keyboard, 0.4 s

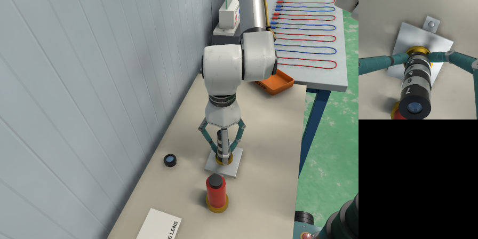R 41 574 416, 0 100 0, 85 0 -53, 33, tips 0 -23 199, 20 11 200, -20 11 199. Camera 614, -11 71 70, 99 15 0

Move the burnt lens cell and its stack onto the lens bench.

> d1 r17 w6 x15 middle -1 1 0
